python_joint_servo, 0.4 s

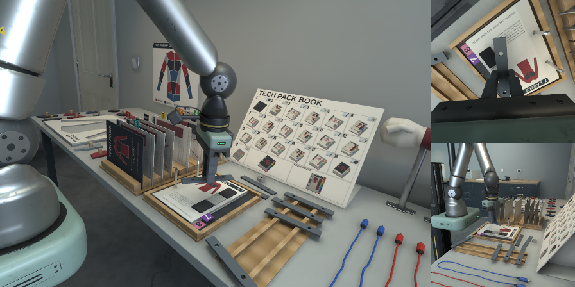R joints -15 17 -44 127 22 42 -16, 392 -145 89, 2 4 -100, 46 89 4, 19. Torso joints 503. Camera 12 -493 349, 71 62 -33, 68 -73 8
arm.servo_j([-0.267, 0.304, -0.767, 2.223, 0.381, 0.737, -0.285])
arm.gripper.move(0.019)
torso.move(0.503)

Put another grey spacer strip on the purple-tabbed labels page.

arm.servo_j([-0.347, 0.244, -0.641, 2.221, 0.301, 0.760, -0.459])
arm.gripper.move(0.000)
